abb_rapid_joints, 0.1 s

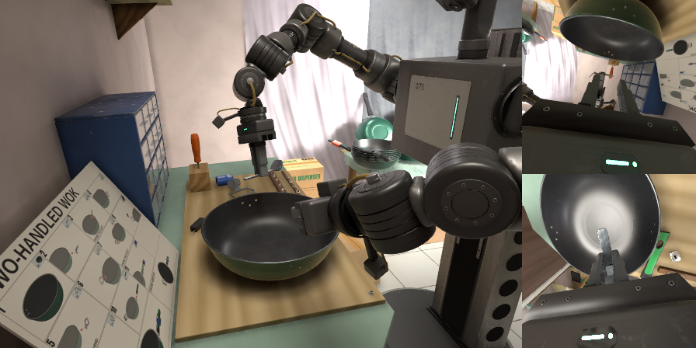R joints 121 0 -127 76 -40 44 -20, 584 11 195, -6 27 -96, 34 -90 -28, 13. L joints 98 66 -103 104 -25 37 72, 542 256 209, 18 -89 -43, 98 20 0, 32. Torso joints 595. Base. Camera 695 733 475, -14 -92 -36, -98 17 -5
T_ROB_R: MoveAbsJ [121.3,-0.1,-127.3,76.2,-40.2,44.3,-20.4], vmax, fine, tool0;
T_ROB_R: g_MoveTo 13.4;
T_ROB_L: MoveAbsJ [98.3,66.4,-102.6,104.2,-25.0,37.5,72.0], vmax, fine, tool0;
T_ROB_L: g_MoveTo 32.0;
Set_torso [594.8];
Set_base [0.0,0.0,0.0];

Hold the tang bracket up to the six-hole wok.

T_ROB_R: MoveAbsJ [120.9,-1.4,-127.4,75.8,-36.7,44.2,-27.1], vmax, fine, tool0;
T_ROB_R: g_MoveTo 0.0;
T_ROB_L: MoveAbsJ [98.3,66.4,-102.6,104.3,-24.9,37.4,71.9], vmax, fine, tool0;
